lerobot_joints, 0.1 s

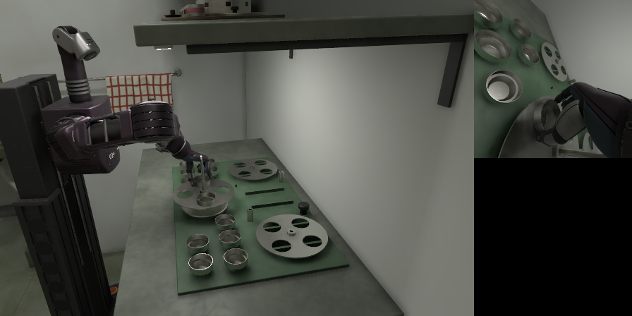R joints 111 31 -119 139 45 -69 79, 405 -36 929, 16 -21 -96, 80 60 0, 35, tips 13 7 105, 13 72 105, 6 38 53, -9 36 47, -18 35 43. Torso joints 619. Base. Camera 499 -1017 1424, 3 92 -39, 100 -4 -3
{"j1.pos": 110.8, "j2.pos": 31.5, "j3.pos": -119.2, "j4.pos": 139.2, "j5.pos": 45.2, "j6.pos": -68.9, "j7.pos": 79.3, "grip.pos": 44, "thumb_x.pos": 12.9, "thumb_y.pos": 7.1, "thumb_z.pos": 104.7, "index_x.pos": 12.8, "index_y.pos": 71.9, "index_z.pos": 105.5, "middle_x.pos": 5.6, "middle_y.pos": 37.8, "middle_z.pos": 53.2, "ring_x.pos": -8.9, "ring_y.pos": 35.6, "ring_z.pos": 47.0, "little_x.pos": -18.4, "little_y.pos": 34.7, "little_z.pos": 43.1, "t1.pos": 618.7, "forward.pos": 0.0, "left.pos": 0.0, "turn_left.pos": 0.0}

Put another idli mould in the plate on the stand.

{"j1.pos": 111.8, "j2.pos": 31.2, "j3.pos": -118.5, "j4.pos": 139.1, "j5.pos": 46.9, "j6.pos": -68.8, "j7.pos": 79.0, "grip.pos": 49, "thumb_x.pos": 13.0, "thumb_y.pos": 3.0, "thumb_z.pos": 104.7, "index_x.pos": 12.8, "index_y.pos": 75.9, "index_z.pos": 105.5, "middle_x.pos": 5.6, "middle_y.pos": 37.4, "middle_z.pos": 53.4, "ring_x.pos": -8.6, "ring_y.pos": 35.3, "ring_z.pos": 46.9, "little_x.pos": -18.0, "little_y.pos": 34.7, "little_z.pos": 43.3, "t1.pos": 618.7, "forward.pos": -0.1, "left.pos": -0.1, "turn_left.pos": 0.0}
